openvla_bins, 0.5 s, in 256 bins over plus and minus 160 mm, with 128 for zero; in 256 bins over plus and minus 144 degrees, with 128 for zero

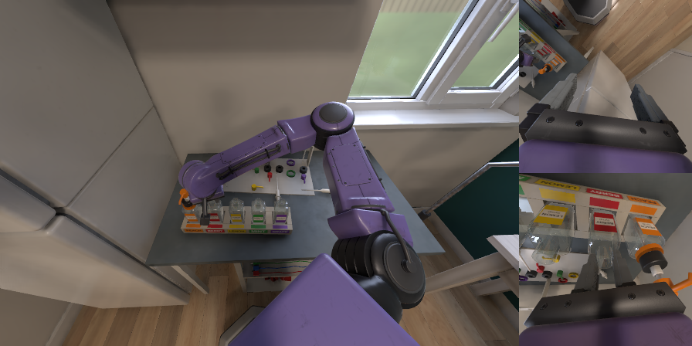R -170 94 609, -12 39 91, -95 24 -22, 27. L -399 64 104, 0 69 72, -79 44 -43, 94. Base. Head -38 46. Camera 653, 0 -69 -72

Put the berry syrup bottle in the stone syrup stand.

128 129 129 128 128 128 104 128 128 128 128 128 128 255 128 128 128 128 128
